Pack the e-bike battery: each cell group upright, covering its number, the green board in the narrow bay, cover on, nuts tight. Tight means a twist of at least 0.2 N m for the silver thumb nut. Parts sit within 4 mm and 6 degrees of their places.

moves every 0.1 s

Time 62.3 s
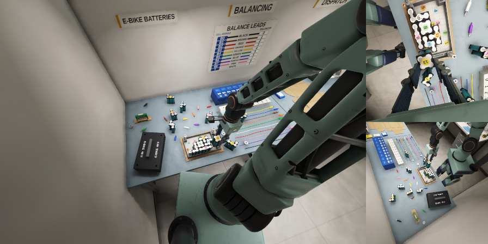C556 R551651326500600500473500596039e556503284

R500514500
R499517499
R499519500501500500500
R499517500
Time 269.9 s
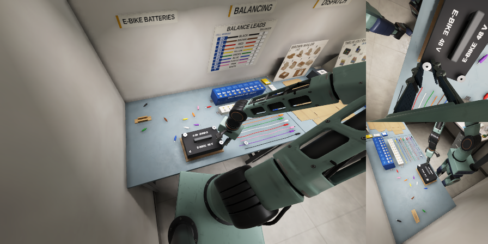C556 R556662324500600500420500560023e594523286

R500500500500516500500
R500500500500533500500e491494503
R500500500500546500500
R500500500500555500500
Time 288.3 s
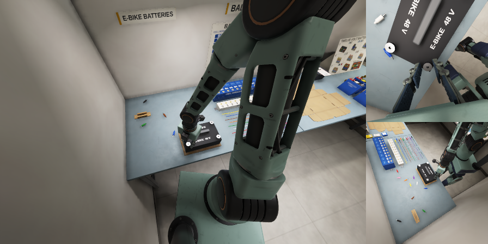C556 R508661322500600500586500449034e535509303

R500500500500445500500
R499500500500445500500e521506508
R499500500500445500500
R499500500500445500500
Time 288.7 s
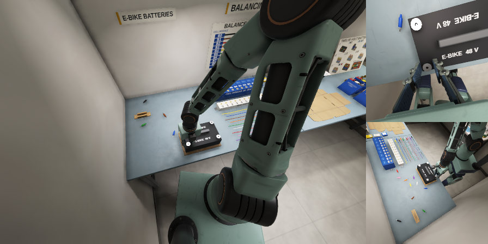C556 R508661322500600500592500539034e543512306

R500500499500446499500
R500500499500445499500e520509510
R500500500500445500500
R500501500500445500500
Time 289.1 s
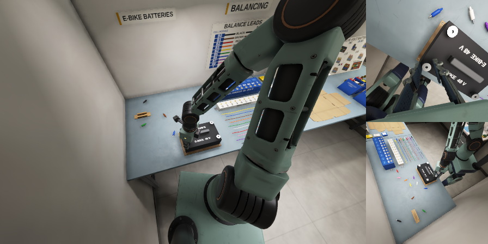C556 R508661322500600500532500595034e551516310

R499501499500444499500e519512509
R499500499500445499500
R500500499500445500500
R501500499499444500500
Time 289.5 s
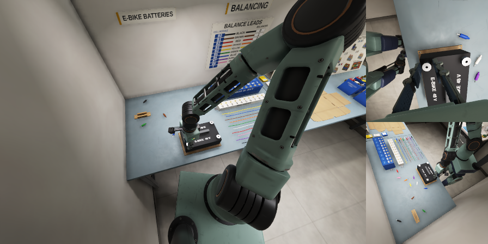C556 R508661321500600500451500587034e559520313

R501500499500445500500e518513507
R500500500500444500500
R500500500500446500500
R500500500500452499500e512511504
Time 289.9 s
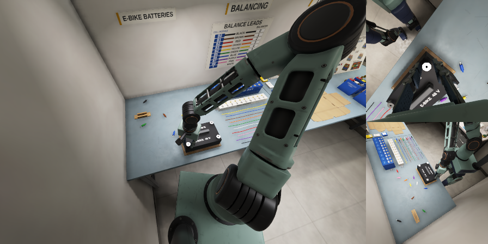C556 R508661321500600500405500532034e566526316

R501500500500463499481
R501500500500478500500
R500500500
hold
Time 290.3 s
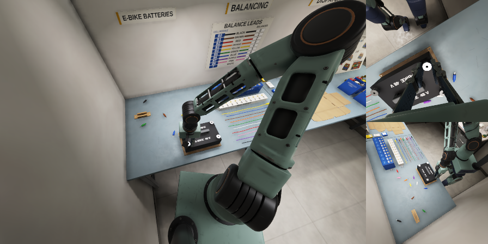C556 R508661321500600500400500497023e569528316

hold
hold
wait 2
R500500500500516500500
R499500500500533500500
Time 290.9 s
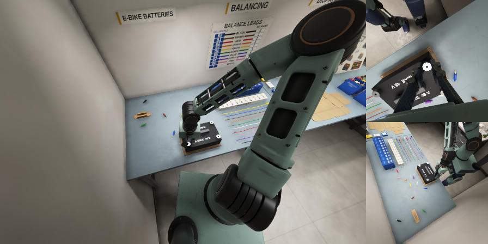C556 R508661321500600500400500506022e568527316

R499500500500546500500e490491497
R499500500500553501500
R499500500500558501500
R499500501500558500500e483488494
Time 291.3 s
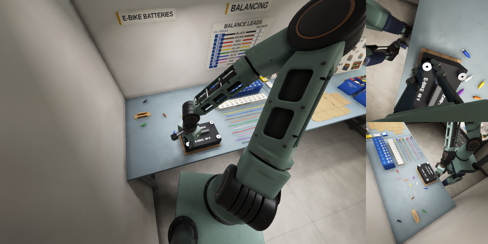C556 R508661321500600500432500574022e562522314

R499500501500559500500
R499500501501558500500e482488494
R499500501501557500500
R499500502500558501500
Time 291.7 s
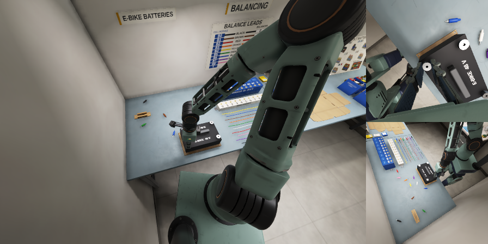C556 R508661322500600500503500600022e555518311

R499500502500559501500
R500500502501558500500
R500500502501558500500e480491491
R500500502501558500500
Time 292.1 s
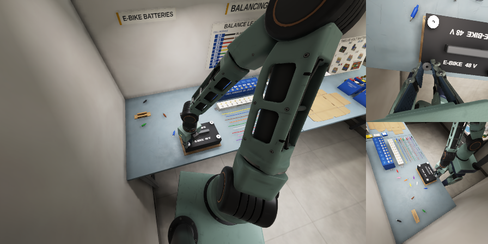C556 R508661322500600500579500562022e546513308

R500500502501559500500
R500500502501559500500
R501500501501557500500
R501500501501557500500
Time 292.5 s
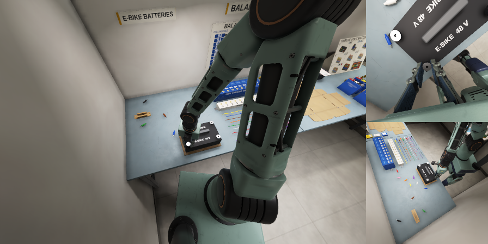C556 R508661322500600500598500478022e537510304

R501500501500558500500e484496493
R501500501500559500500
R501500500501559500500
R500500500501559500500e484497493
